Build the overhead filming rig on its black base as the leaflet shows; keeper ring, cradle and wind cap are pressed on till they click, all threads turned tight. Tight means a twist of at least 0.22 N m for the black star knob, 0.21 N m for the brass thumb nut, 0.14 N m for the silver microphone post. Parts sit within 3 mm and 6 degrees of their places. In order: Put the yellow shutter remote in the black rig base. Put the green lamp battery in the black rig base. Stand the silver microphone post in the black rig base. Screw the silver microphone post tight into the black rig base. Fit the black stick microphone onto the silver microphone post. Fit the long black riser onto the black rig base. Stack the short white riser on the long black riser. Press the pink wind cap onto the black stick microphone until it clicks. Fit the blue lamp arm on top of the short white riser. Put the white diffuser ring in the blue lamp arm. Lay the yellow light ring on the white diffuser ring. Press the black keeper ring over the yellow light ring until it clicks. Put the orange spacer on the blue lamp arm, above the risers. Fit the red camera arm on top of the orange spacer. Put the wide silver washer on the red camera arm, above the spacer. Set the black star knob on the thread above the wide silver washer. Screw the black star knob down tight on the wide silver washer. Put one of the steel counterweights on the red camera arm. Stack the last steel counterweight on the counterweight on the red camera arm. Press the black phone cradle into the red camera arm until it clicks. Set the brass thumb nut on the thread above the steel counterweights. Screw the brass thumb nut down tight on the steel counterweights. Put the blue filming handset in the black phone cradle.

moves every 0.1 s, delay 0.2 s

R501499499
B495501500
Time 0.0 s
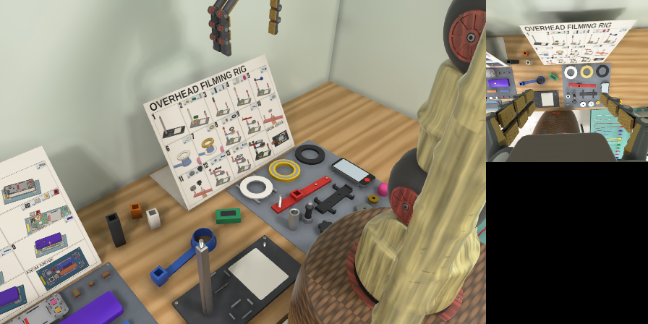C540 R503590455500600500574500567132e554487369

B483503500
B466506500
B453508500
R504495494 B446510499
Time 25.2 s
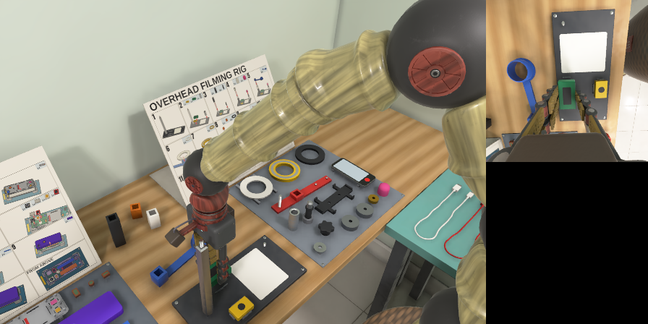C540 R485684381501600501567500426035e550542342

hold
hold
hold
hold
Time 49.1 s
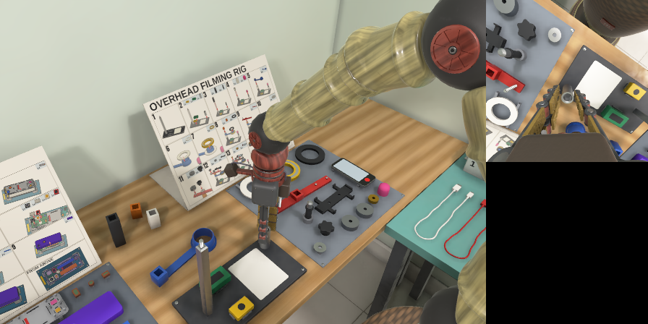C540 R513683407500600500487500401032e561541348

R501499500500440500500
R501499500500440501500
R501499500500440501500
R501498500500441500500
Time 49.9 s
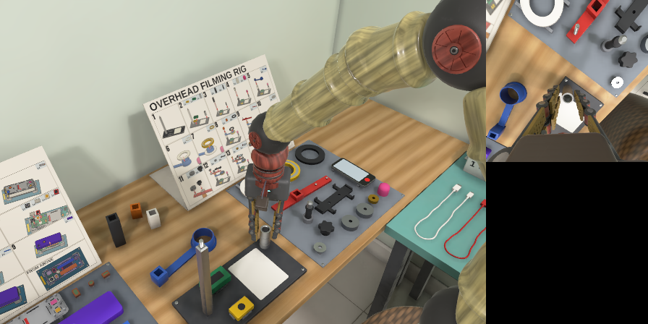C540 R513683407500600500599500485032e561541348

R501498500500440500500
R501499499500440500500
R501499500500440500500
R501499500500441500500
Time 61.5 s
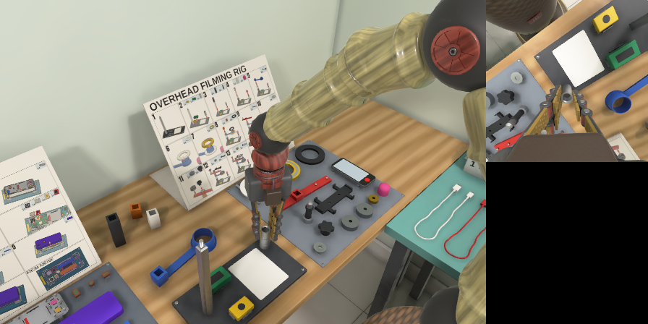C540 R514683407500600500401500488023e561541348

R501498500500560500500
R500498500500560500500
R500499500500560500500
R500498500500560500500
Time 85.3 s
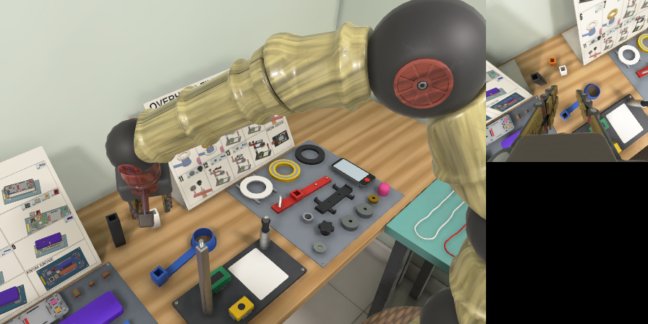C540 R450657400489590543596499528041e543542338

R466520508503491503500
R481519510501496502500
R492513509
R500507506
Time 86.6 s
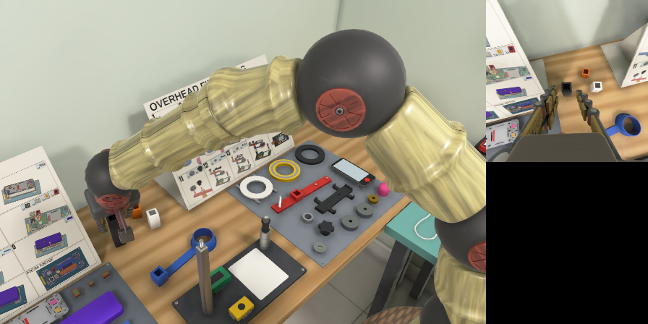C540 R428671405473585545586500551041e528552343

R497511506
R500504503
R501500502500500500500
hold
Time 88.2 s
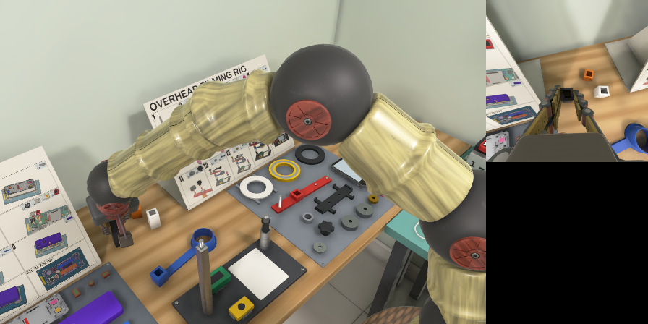C540 R426679410473585546586500550025e523557346

hold
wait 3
R502497499
hold
hold
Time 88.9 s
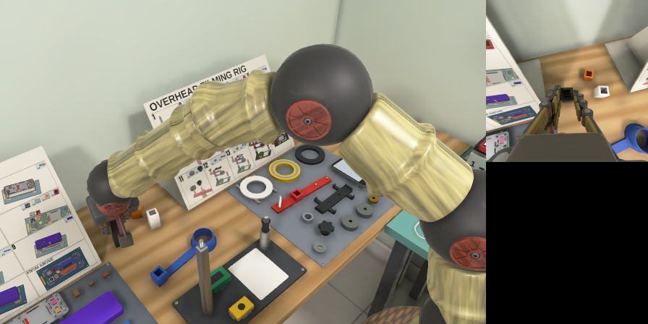C540 R426679410473585546586500550025e523557346

hold
hold
R502488500
R504477498
R510464492500504501500
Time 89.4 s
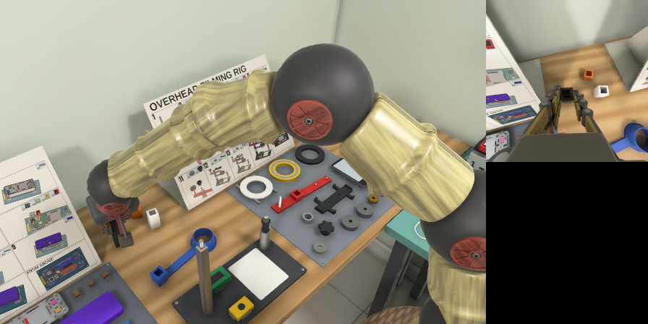C540 R426678410473585546586500550025e523557346

R519458485500510500500
R525452479500517500500
R529452476499522499500
R532455474499527499500
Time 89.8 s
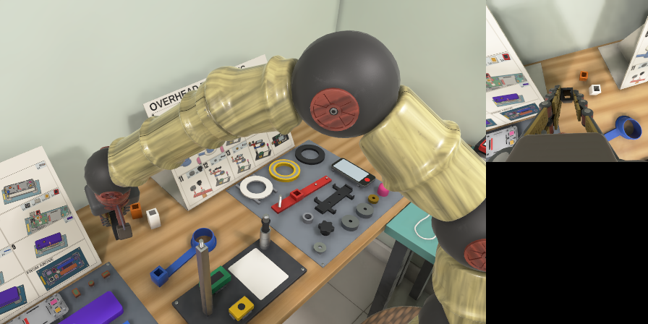C540 R429667407475584548589501546025e530551342

R533456473499530499500
R534457472500531499500
R535456471500530499500
R536458470500530499500
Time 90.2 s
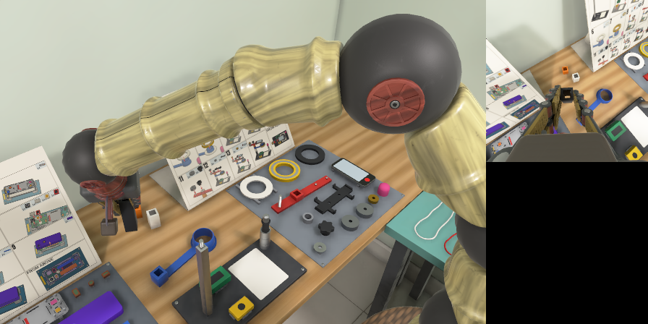C540 R441649397492585553599501513025e538544335

R537458470499531499500
R537460469499531499500
R537460469499531499500
R538461468500530499500
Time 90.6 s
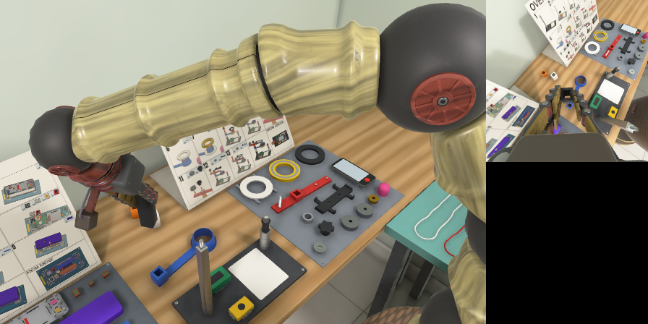C540 R455633385514585551596501473025e544541330

R538462468500528499500
R538466468500523499500
R536472470499517499500
R529485475499510499500
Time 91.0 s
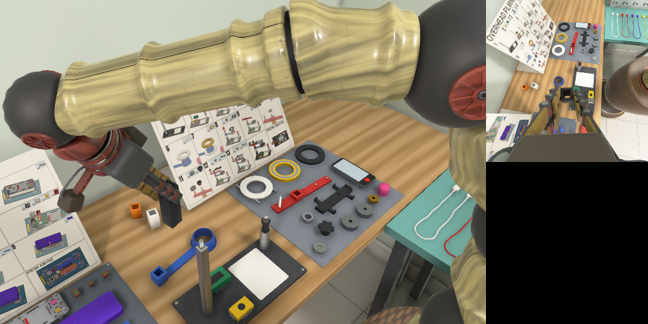C540 R467620374530585543581501441025e549538328

R521498483
R511510491
R504514496
R502510499
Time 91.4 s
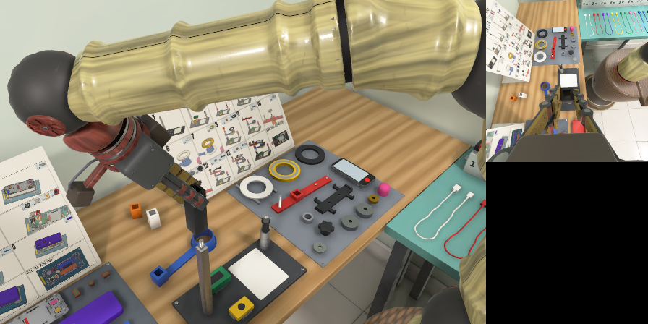C540 R480612363539585536568500426025e557535326

R502503500
hold
hold
hold
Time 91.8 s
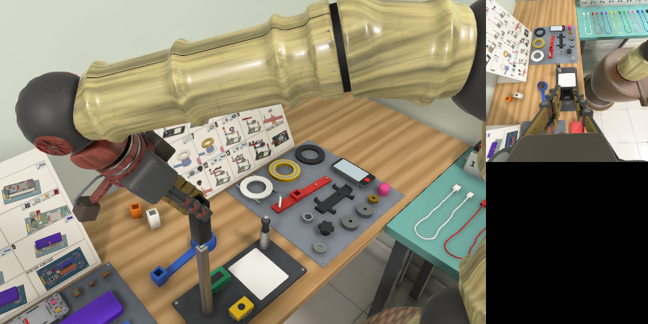C540 R481616362540585536567500426025e557535326

hold
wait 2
R501505501
R500511501
R500515501
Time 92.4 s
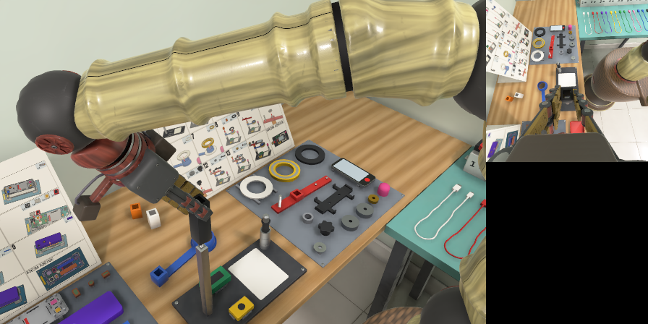C540 R481616362539585536567500426025e557535326

R500515500
R502516500
R502519500
R502526500500500501500
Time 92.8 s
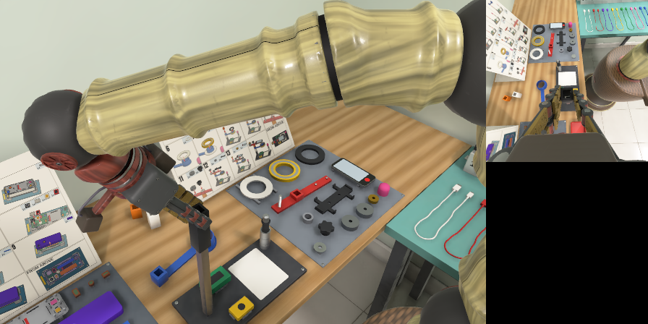C540 R480622362539585536567500426025e555536326

R501533500
R502537500
R501538500
R501538500
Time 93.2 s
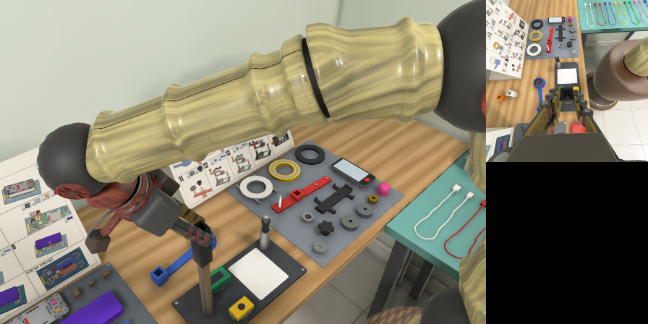C540 R481634362539585536567500426025e552538326

R502539500
R502539500
R502539500
R502539500
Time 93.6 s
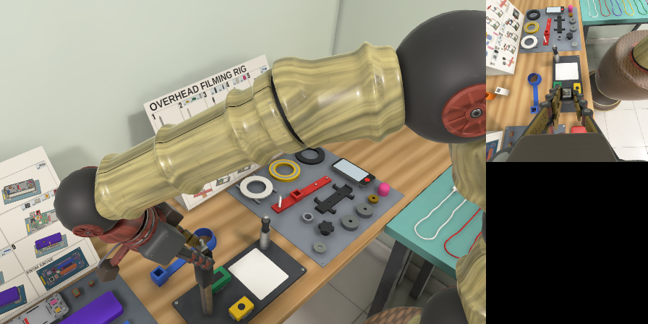C540 R481648362539585536567500426025e547541327

R502538500
R502536500
R501532501
R502524500
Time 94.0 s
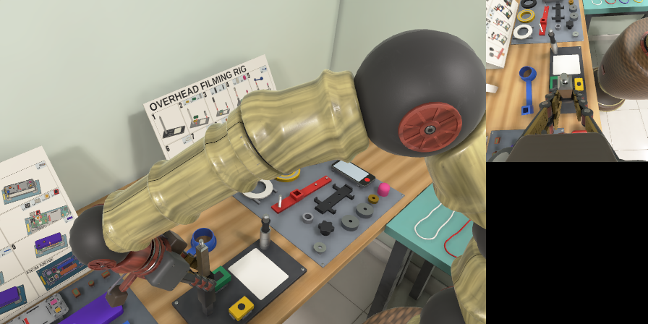C540 R481667362539585536567500426025e540545328

R502516500
hold
R502501500
hold
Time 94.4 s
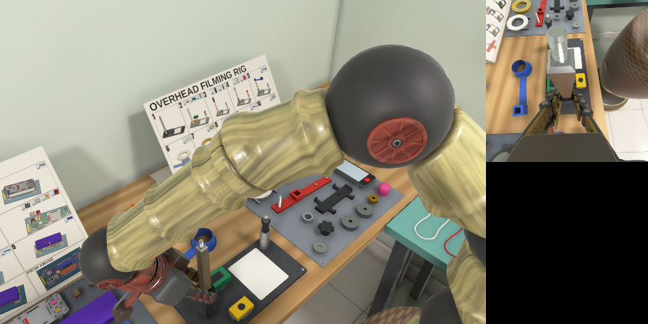C540 R481676362539585536567500426025e534549328

hold
R501498500
hold
hold
hold
R501499500500500500512
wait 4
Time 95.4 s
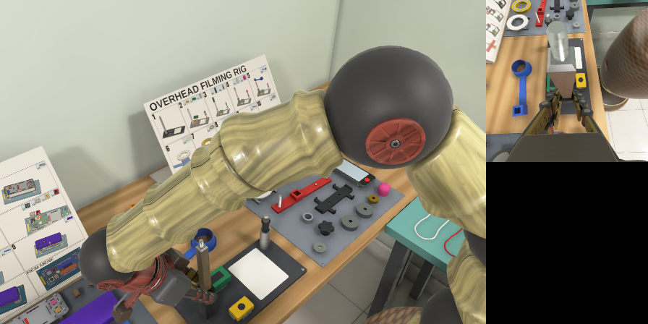C540 R481676362539585536567500426025e534549328

hold
hold
hold
R498489496500500500504
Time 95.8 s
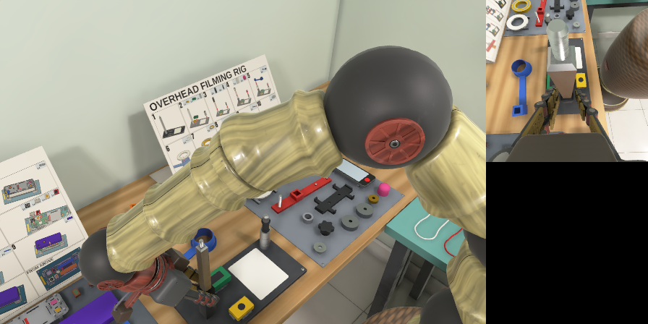C540 R481676362539585536567500426037e534549328

R493480493
R485472491500500501500
R480471495499498501500
R470475509497492503500
R463481524495485504500
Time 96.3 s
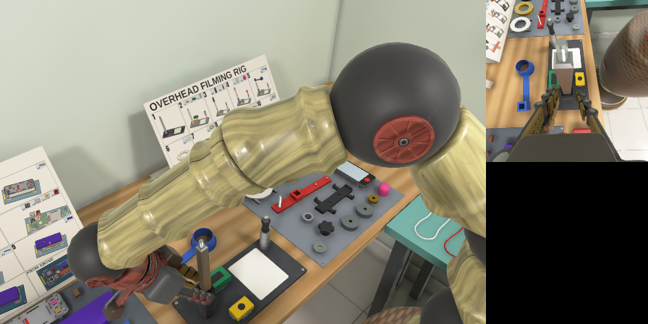C540 R478670360539585536567500426040e535548327

R460488538492477506500
R462492544490470508500
R466496549488467508500
R470498551488466507500
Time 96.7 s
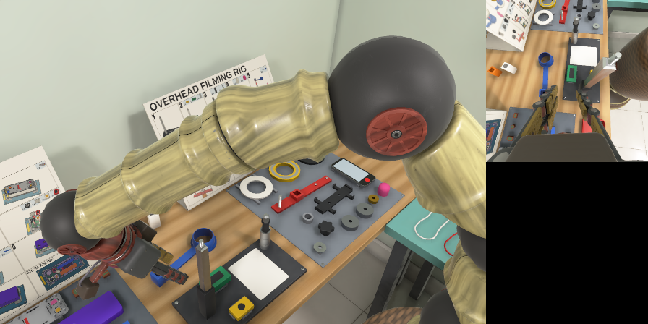C540 R466663365531588536577499436041e534547330

R474501554487466505500
R478503556487466503500
R483506557486467502500
R486508557487467501500
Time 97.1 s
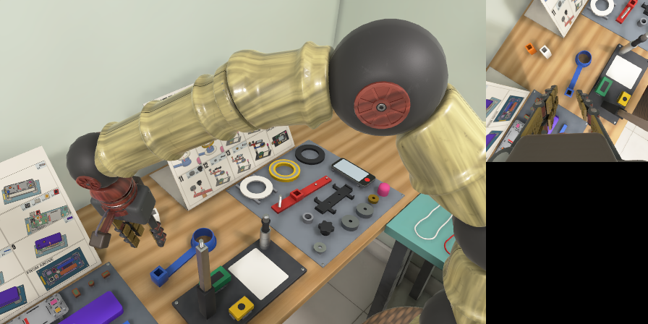C540 R451662387506596526598499481041e535547339

R491511558488470499500
R495514556490473498500
R499520548493481498500
R501524537496488499500
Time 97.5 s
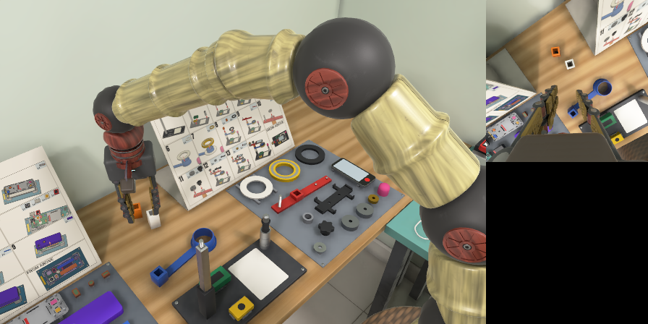C540 R445665407498599510598500521041e528553355

R502523520
R502518507
R502510500
hold
